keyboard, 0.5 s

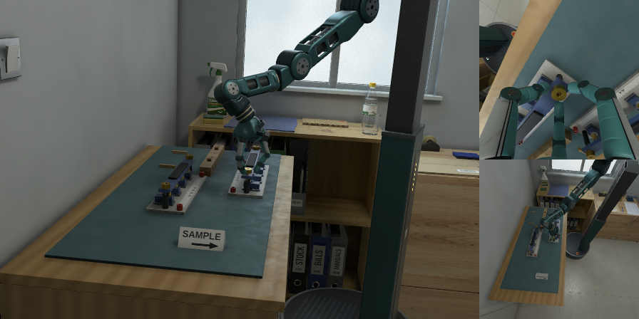R 46 457 1524, 0 100 1, -100 0 0, 35, tips 0 -26 152, 22 13 152, -22 13 152. Base. Camera 1409, 1 27 96, 100 -5 0

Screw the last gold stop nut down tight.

> f2 x14 thumb 0 9 0 index -6 -3 0 middle 6 -3 0
